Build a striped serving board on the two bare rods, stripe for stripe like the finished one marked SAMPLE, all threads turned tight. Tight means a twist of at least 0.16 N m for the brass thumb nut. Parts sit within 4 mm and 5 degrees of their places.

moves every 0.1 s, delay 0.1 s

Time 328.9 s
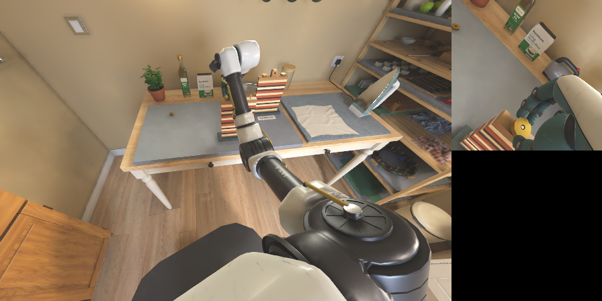C551 R504593407499600500486500599019t514530624i524564625m507564625r491541562l479540555e521595324 E471549

R499498498500563499500r499500497l500500498
R499498498500558498500l500500498
R499497498501543499500r500500497l500501498
R499497498501523499500t502507498i499495499m499497499l500500499
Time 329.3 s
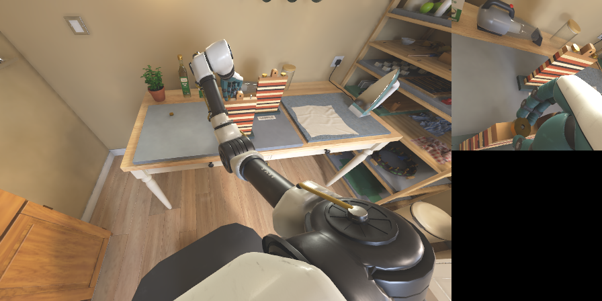C551 R504593407500600500557500582019t515530624i524564625m507564625r490540559l479540553e507590322 E471549

R500498498500493499500t500502500i500499500m500499500r500500501l500500501
R500498498499468499500t500499500i500501500m500502500
R500498499499448500500t500497500i500503500m501504500
R500498499500439500500t500496500i500504500m500504500
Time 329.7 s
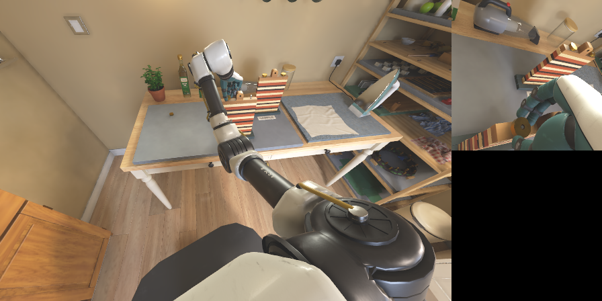C551 R504593407500600499530501595023t515528624i524567626m507566625r490540560l478540554e512593322 E471549

R500498499501435500500m500503500
R500498499501434500500t500498500r500500501l501500501
R499498499500434500500m500501500r500500503l501499502
R499497499499436501500t500499500r500500504l501498503
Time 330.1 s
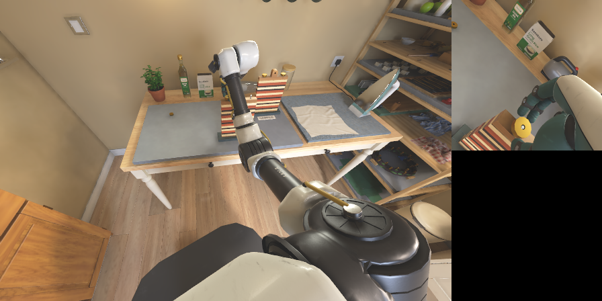C551 R503594407502600500447501585029t515525624i524570626m507568625r490540561l479540555e529594326 E471549

R499497498499446501500
R500497498500459502500t500504500i500493499m500496500r500500504l500500504
R499498498500475501500
R499497498500486501500m500495500l500501502
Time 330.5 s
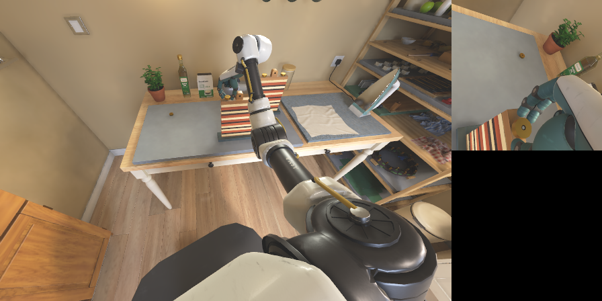C551 R503593407501600500409500541023t515528624i524565625m507566625r490540566l479539559e534584331 E471549

Rt500501500i499500500m500495500
Rt500499500m500498500
R501498499500500500500t501504499i499498499r500500499l500500499
Rt501509498i500496499m500498498r500500497l500500497
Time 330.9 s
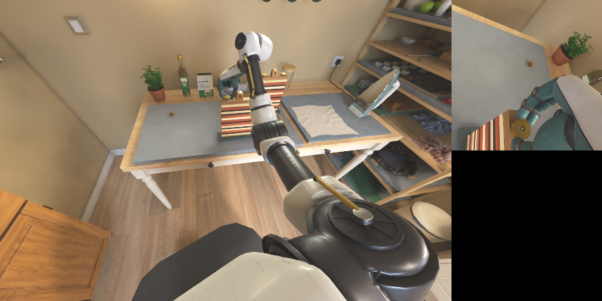C551 R503593407500600500407500537022t515527624i523565625m507564626r490540566l479539560e534583332 E471549

Rt500506499i500497500m500499499
Rm500498499r500500497
R500498498500510500500t500506499i499495499m499497499r500500497l501501497
R500498498500527500500r500500497
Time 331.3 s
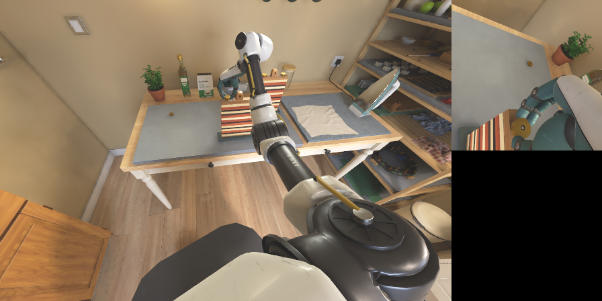C551 R503593407500600500408500540020t515529624i524565626m506564625r490540562l479539556e534584331 E471549

R499499498500544500500t501508498i499494498m500495498r500500497
R499498498501556500500m500496499r500500497l500501498
R499498497501561500500t502509498i499493498m500495499l500500498
R499498497500564500500t502510497r500501497l500500498
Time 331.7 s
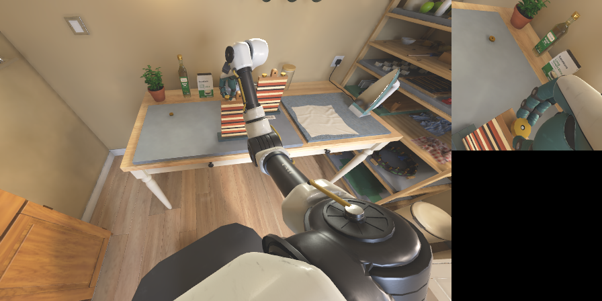C551 R503593407500600500453500588019t514530624i524564625m506563625r490540559l479540553e528594326 E471549

R499498498500564499500l500501498
R499498498500566499500
R499498498500562499500i499493498r499501499
R499498498500552499500
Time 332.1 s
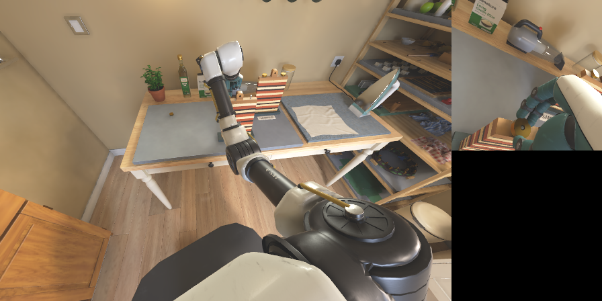C551 R504593407499600500536500593019t514530624i524564625m506563625r490541557l478541551e511593322 E471549

R499498498500531499500t502506499i499496499m500498499r500501500
R499498498500498499500t500501500i500499500m500499500r501500500
R500498498499468499500t500498500i500502500m500502500
R500498499499447499500t500496500i500504500m500504500r500499500
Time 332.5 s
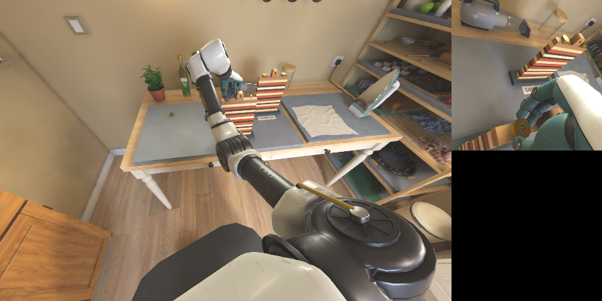C551 R504593407500600500543500590021t514528624i524565626m506563625r491542557l478541551e510592322 E471549

R500498499500438500500m500504500
R499498499500434500500i500502500
R499498499500434500500m500503500r500499502l500499501
R499498499500435501500t501499500i500501500l500499503
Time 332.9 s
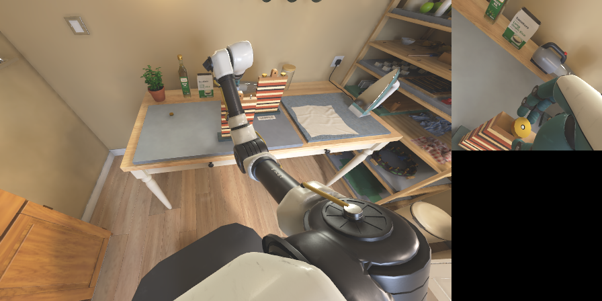C551 R503594407502600500463501593028t514525624i524568625m506567625r491541557l478541551e525595325 E471549

R500497499500437501500r500500506l500499503
R500497498500449502500r500500504l501499506
R499497498500462501500t501504500i500494500m500495500r499500507l501499506
R499498498500477501500
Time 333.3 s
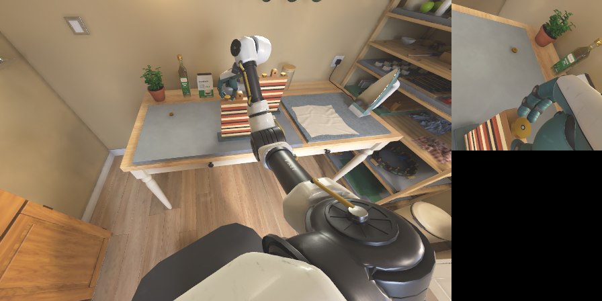C551 R503593407501600500412501547028t515525624i524568626m506568625r490540563l479539558e534586331 E471549

Ri500494500m500495500
R500498499500505501500t500501500i499494500m500495500
R501498498500520500500t500498500i499499500m500495500
R501498498500539500500t500503499i499497499m500499499r500500499
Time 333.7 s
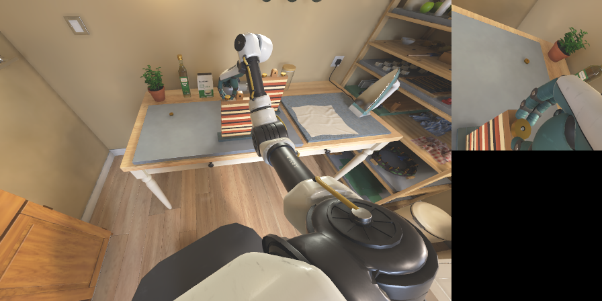C551 R503593407500600500412500548021t515527624i524563626m506563626r490540566l479539560e534586331 E471549

R500499498500554500500t501508498i499495498m500499498r500501498l500500498
R499498498500561500500t501512498i499493498m500497498r500500497
R499498498500562500500r500500497l501500497
R498498498500562500500i499493498m500495499r500500497
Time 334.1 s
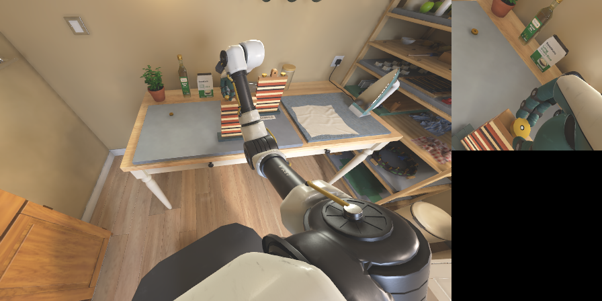C551 R504593407500600500468500595019t514529624i524563626m506562625r490540564l479539558e525595325 E471549

R498498497500562499500i499492497m500495498r500500497l501500497
R498498497500562499500t503510497r500500497
R498498498500557499500
R498497498500542499500t504511497i498493498r500501497l500500498
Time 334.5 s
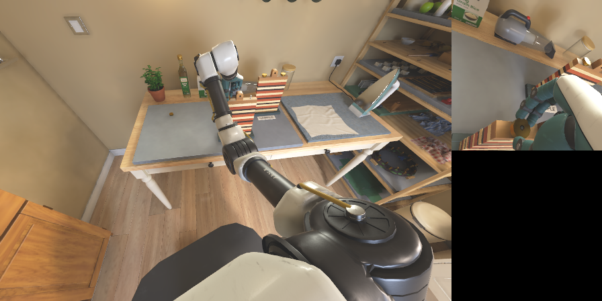C551 R504594407499600500546501589018t513529624i524563625m506562625r490540560l479539555e509592322 E471549

Rt503507499i499495499m500497499r500500498
R499498498500491499500t500501500i500499500m500499500r500500501l500500501
R499498499500466499500t499498500i500501500m500501500
R500498499500447500500t499496500i500503500m500504500
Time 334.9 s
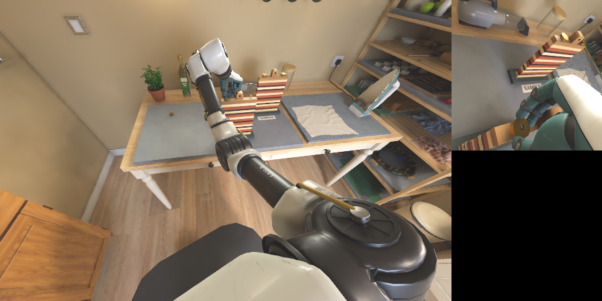C551 R504594407500600500545500589020t514528624i524564626m506563625r490540560l479539555e509592322 E471549

R499498499500438500500t499495500i500504500m500505500
R500498499500435500500t500497500
R499498499500435500500t500499500
R500498499500434500500t501500500m500501500r500500502l500500501
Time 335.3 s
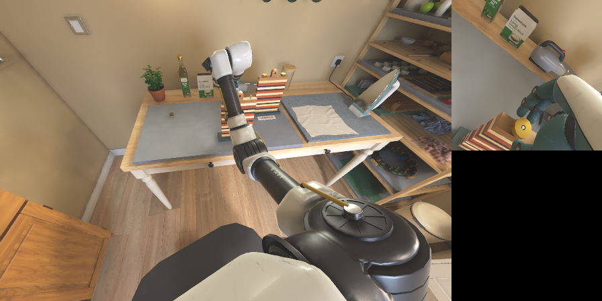C551 R504594407501600500464501593029t513524624i524568626m506567625r490540561l479540555e525595325 E471549

R500497498500437501500m500501500r500500503l500500502
R500497498500447501500t501500500m500501500r500501503l501499502
R500497499500461501500t501505500i499493499m500496500r500500504l500500503
R499497499500476501500
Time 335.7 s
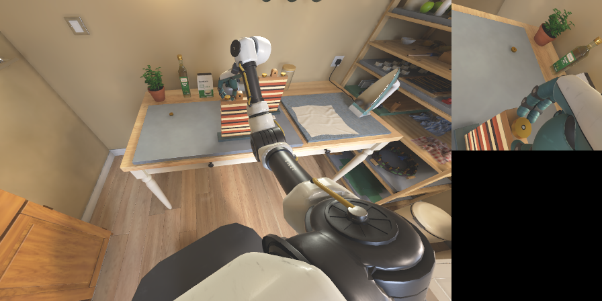C551 R503594407501600501412501548027t514525624i524567626m506568625r490540564l479539558e534586330 E471549

R499497498500487501500i499493499m500495500l500500502
R500498498500495501500t500499500i499500500m500495500
Ri500501500m500495500
Rm500498500
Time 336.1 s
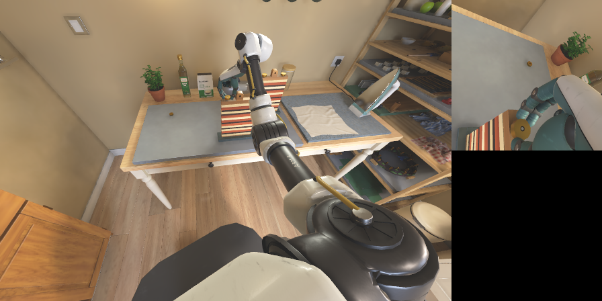C551 R503593407500600501407500536022t515526624i523564626m506562626r490540566l479539560e534583332 E471549

Rt501505499i500497499m500499499r500500499
Rt501508499i500495499m500499499r500500497l500500498
R500498498500511499500t501506499i500496499l501500497
R500498498500528499500t500506499m500498499r500500497
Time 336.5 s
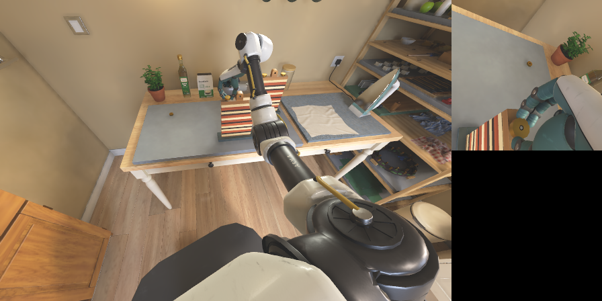C551 R503593407500600500409500540019t515529624i524564625m506561625r490540564l479539558e534584331 E471549

R499498498500545500500i499495499m500497499r500500497l501501497
R499498498500557500500t502507499r500500497
R499498497500563500500t503508498i499494498m500496498r500500497l500500498
R499498497500564500500t503510497r500500497l500500498
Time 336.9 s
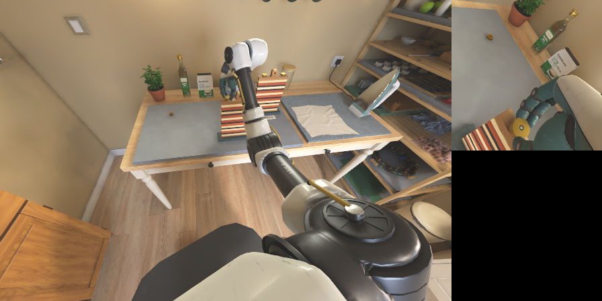C551 R504593407500600499455500589019t514529624i524563625m507561625r490540561l479540555e527594326 E471549

R498498498501565500500l500500498
R498498498500565499500r500501498l500501498
R497498498500562499500r500501498l500501498
R497497498500551499500
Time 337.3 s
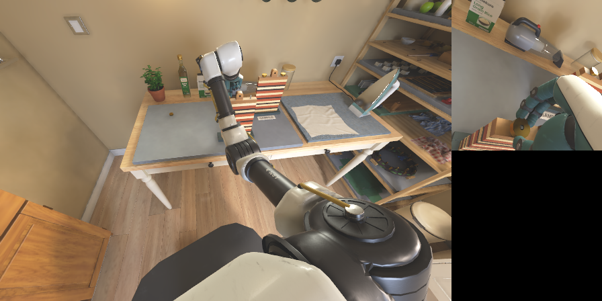C551 R504594407499600500537501593018t514529624i524563625m507561625r491540558l479540552e511593322 E471549

R498497498t502505499i499496499m500497499
R499497498500495499500t500501500i500499500m500499500r500500501l500499501
R499498498500466499500t500498500i500502500m500502500
R500498498500446499500t500496500i500504500m500504500
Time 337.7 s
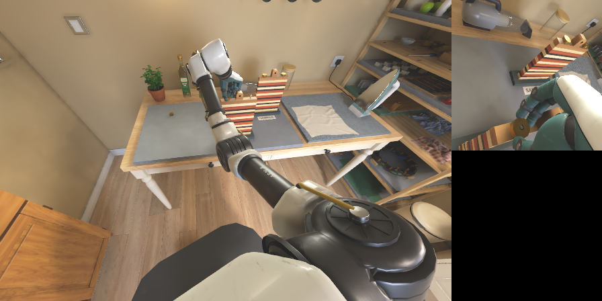C551 R504593407500600500543500591020t514528624i525565625m507562625r491540558l478540553e510592322 E471549

R500498499500437500500
R500498499500434500500t500498500
R499498499500434500500
R499498499500434500500m500502500r500499501l500500501
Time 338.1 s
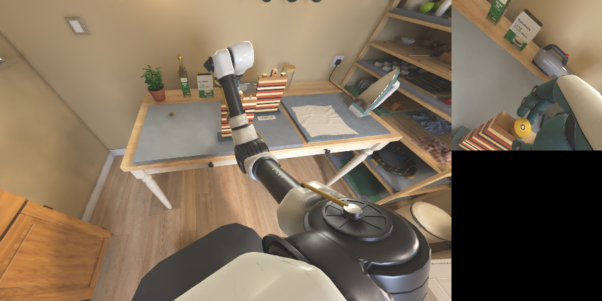C551 R503594407501600500461500592026t514525624i524568625m507566625r491540558l478540553e526595325 E471549

R499497499500438501500t501500500i500501500m500503500r500500502
R500497499499450501500r500500502l501500502
R500497498499464501500t501504500i499495500m500496500r499500507l501499506
R500497498500479501500i499495500m500496500
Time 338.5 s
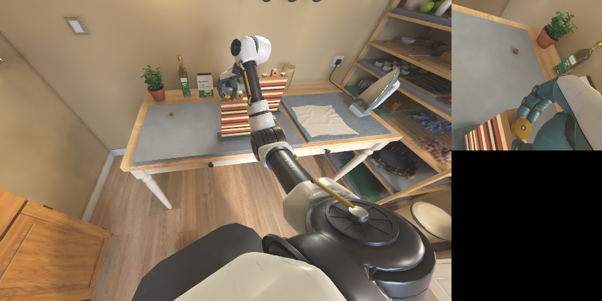C551 R503593407501600500411501546027t514526624i524568625m507568625r490540561l479539556e534585331 E471549

R500498498500492501500i499495500m500496500l500500504
R500498498500507501500t500498500i500499500m500495500
R500499498500522500500t501500500i500498500m500499500
R500499498500541500500t501505499i500496499m499498499r500501499l500500499
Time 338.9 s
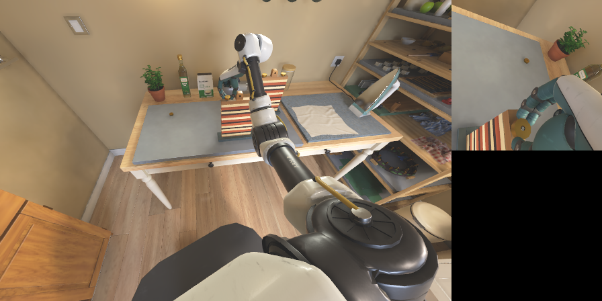C551 R503593407500600500413500549022t515527624i524564626m507563625r490540566l479539560e535586330 E471549

R500499498500554500500t501510498i499495498m499497498r500500497l501500497
R499498498500561500500t501511498i499494498m499495498
R499498498500562500500m500495498r500500497
R499498498500563499500r500500497l501500497
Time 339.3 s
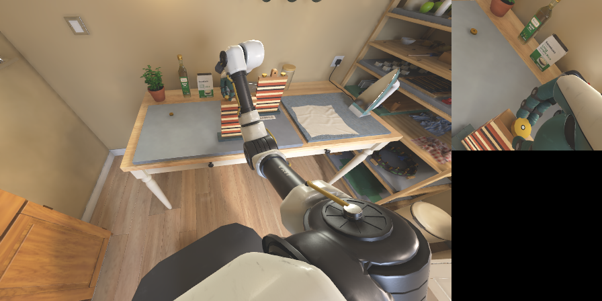C551 R503594407499600500470500595020t514529624i524564625m506564625r490540563l479539557e524595324 E471549

R499498498500562499500m500495498
R499498498500562499500i499494498r500500497
R499497498501555499500r500501497l500500498
R499497498500540498500
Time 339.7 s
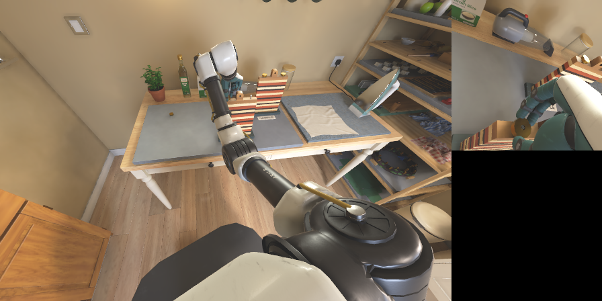C551 R504594407499600500548500588020t514529624i524563625m506563625r490540560l479539554e509592322 E471549

R499497498500516498500t501506499i499497499m500497499r500500499
R500498498500488499500t500501500i500499500m500499500r500499501l500500501
R500498498500464500500t500498500i500502500m500502500
R501498498500446500500t500496500i500504500m500504500
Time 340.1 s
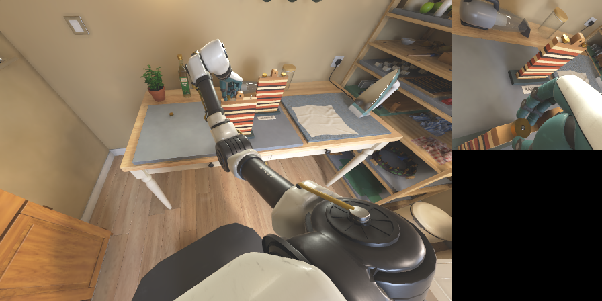C551 R504594406500600500544500590021t514528624i524565625m506564625r490540560l479539554e510592322 E471549

R500498499500437500500r500500501
R500498500500434500500t500498500
R499498500500435500500
R499498499500435500500i500501500m500501500r500500502l501500502
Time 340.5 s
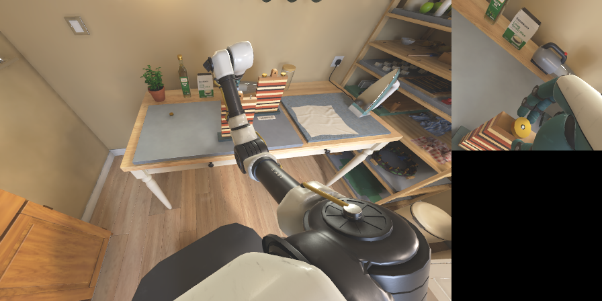C551 R504594407501600500462501593028t514525624i524568625m506568625r490540560l479539554e526595325 E471549

R499497498500438501500t501500500l501499502
R500497498500448501500m500501500r500500502l500500502
R500497498500462501500t501505500i500496500m500495500r500501504l500500504
R499497498500477501500m500495500
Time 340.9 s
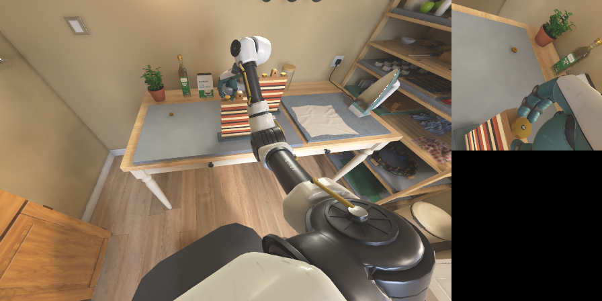C551 R503594407501600501412501547027t515526624i524568625m506568625r490540563l479539557e534586330 E471549

R499497498500487501500i500495500
Rt500499500i500495500m500495500
Ri500495500m500501500
Rt500504499i499499499m500499499
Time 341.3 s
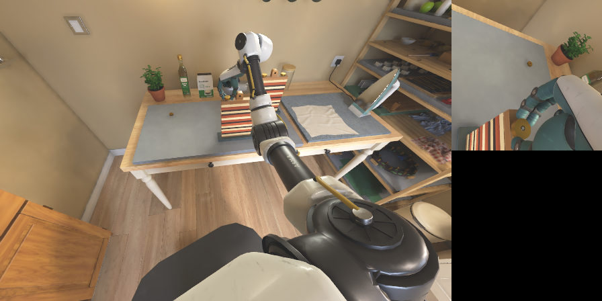C551 R503593407500600501407500536022t515527624i524563626m506564625r490541566l479539560e534583332 E471549

Rt501510498i499498499m500498499r500500498l500501498
Rt501511498m500496499r500500497l501500497
Rt501508498i499496499l501500497
R499498498500505500500i499495498r500500497l501500497
R499499498500521500500t501507498m500495498r500500497
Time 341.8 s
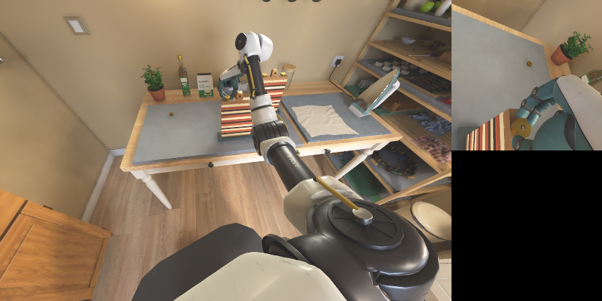C551 R503593407500600501407500537020t515530624i524565626m506564625r490540563l479539557e534584331 E471549

R500499498500539500500t501508498l500500498
R500499498500553500500r500500497l500500498
R499498498500560500500t502510498i499494499l500500498
R499498498500563500500t502511497m500495498r500501497l500501498
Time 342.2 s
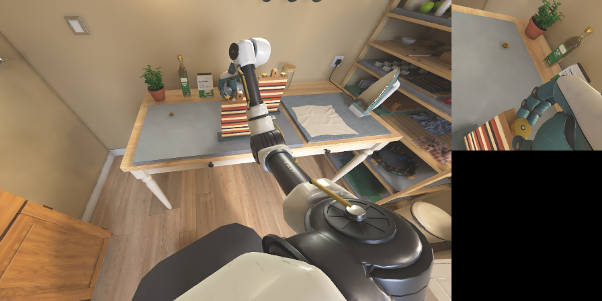C551 R503594407500600500439500579019t515529624i524564625m506563625r491540560l479539554e529594326 E471549

R499499498500565500500l500501498
R499499498500566499500
R499498498500565499500r499501499l500501499
R499498498500555499500
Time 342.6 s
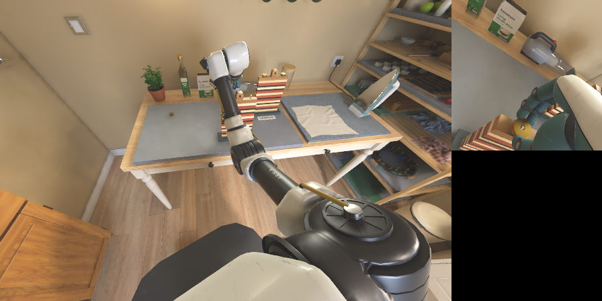C551 R504594407499600500520500598019t515530624i524564625m507563625r491541557l479540552e512594322 E471549

R499498498500540499500t501508498i500496499m499496499
R500498498500508499500t500503500i500498500m500499500r501500500
R500498498500477499500t500499500i500501500m500501500l500499500
R501499499500452500500t500497500i499503500m501503500
